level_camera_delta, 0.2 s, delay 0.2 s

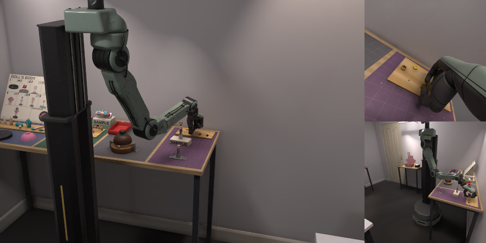R 80 816 2038, 2 100 9, 37 -9 92, 7, tips 22 37 129, 24 75 131, 8 53 89, -14 49 79. Base. Camera 1637, 1 35 94, 100 -2 0

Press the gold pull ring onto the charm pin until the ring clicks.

R500506500500500500493t500505500i501494500m500500500r500500499 B500500500
